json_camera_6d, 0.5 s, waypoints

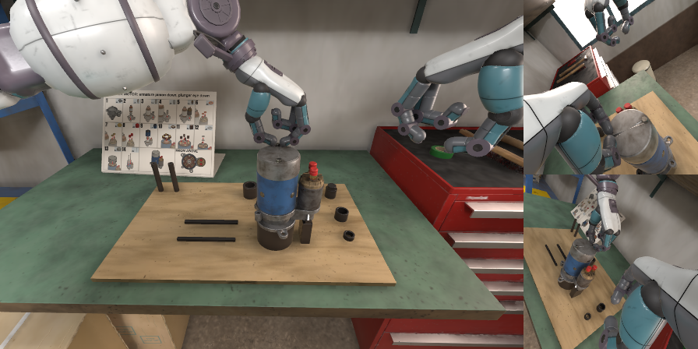R 249 -41 334, 0 85 52, -52 -45 73, 12, tips 24 36 134, 26 81 136, 9 54 93. L 34 -62 481, 0 85 53, -100 2 -2, 0, tips 26 -45 134, 28 -70 136, 9 -54 82. Base. Camera 437, 0 -86 -52
{"right": {"position": [0.249, -0.041, 0.334], "rotation": [-0.857, 0.268, -0.440, -0.516, -0.446, 0.732], "gripper": 0.012, "thumb": [0.024, 0.036, 0.134], "index": [0.026, 0.081, 0.136], "middle": [0.009, 0.054, 0.093]}, "left": {"position": [0.034, -0.062, 0.481], "rotation": [0.029, 0.526, -0.850, -1.000, 0.018, -0.023], "gripper": 0.000, "thumb": [0.026, -0.045, 0.134], "index": [0.028, -0.070, 0.136], "middle": [0.009, -0.054, 0.082]}, "base": [0.000, 0.000, 0.000]}

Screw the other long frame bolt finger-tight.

{"right": {"position": [0.249, -0.041, 0.335], "rotation": [-0.857, 0.268, -0.441, -0.516, -0.446, 0.732], "gripper": 0.012, "thumb": [0.024, 0.035, 0.133], "index": [0.026, 0.081, 0.136], "middle": [0.009, 0.054, 0.093]}, "left": {"position": [0.034, -0.061, 0.482], "rotation": [0.269, 0.502, -0.822, -0.963, 0.142, -0.228], "gripper": 0.000, "thumb": [0.026, -0.044, 0.134], "index": [0.027, -0.071, 0.136], "middle": [0.009, -0.054, 0.083]}, "base": [0.000, 0.000, 0.000]}
